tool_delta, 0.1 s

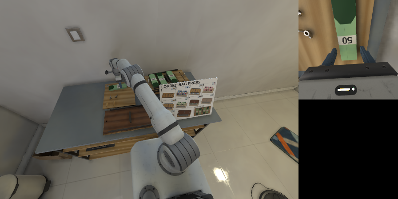R -272 703 712, 0 100 0, -22 0 97, 67. Base. Head -10 53. Camera 755, 0 80 60, 100 0 0

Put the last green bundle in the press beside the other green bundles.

R501499514500500500500 B500500500
